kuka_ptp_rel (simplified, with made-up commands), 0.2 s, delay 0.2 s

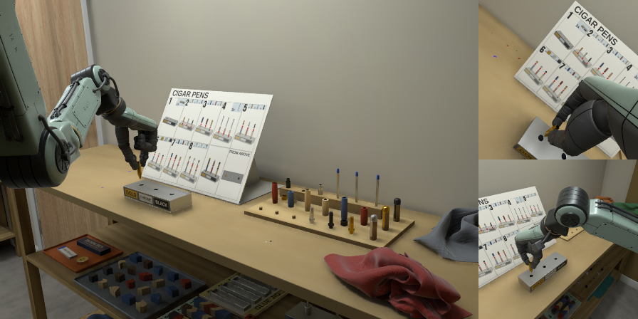R joints -64 14 98 -23 -79 34, 395 493 103, 4 2 -100, 89 45 4, 0, tips 19 44 148, 22 69 150, 8 54 76, -13 51 67. Torso joints 766. Camera 134 -702 414, 41 88 -26, 90 -43 -4

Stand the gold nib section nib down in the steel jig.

PTP_REL {A1 0.02, A2 -0.23, A3 -0.80, A4 -0.08, A5 0.96, A6 0.40}
GRIP(0.2)
